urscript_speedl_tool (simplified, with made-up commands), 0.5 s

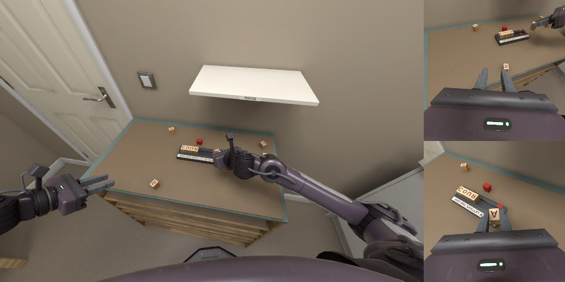R 28 496 388, -35 60 72, 90 0 43, 21. L -347 433 219, 46 58 67, 82 0 -57, 29. Base. Camera 1480, 0 74 68, 100 0 0

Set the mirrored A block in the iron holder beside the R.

right: speedl(in_tool([0.046, -0.042, 0.063, -0.57, 0.01, 0.44]), a=5)
right: rq_move(216)
left: speedl(in_tool([0.000, 0.000, 0.000, 0.00, 0.00, 0.00]), a=5)
left: rq_move(188)
set_base([0.000, 0.000, 0.000])
